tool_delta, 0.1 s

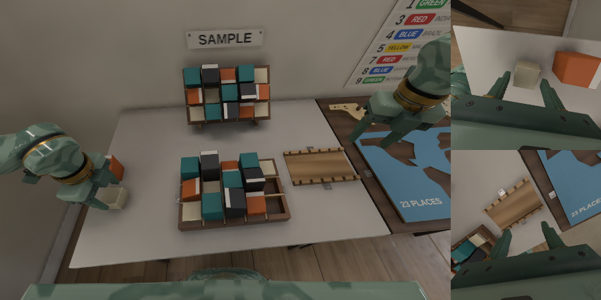R 354 348 274, 0 100 0, 96 0 -26, 62. L -317 468 183, 0 100 -1, 4 1 100, 62. Base. Camera 529, 0 82 57, 100 0 0

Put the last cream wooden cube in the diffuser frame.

L501500511499500500500 B500500500
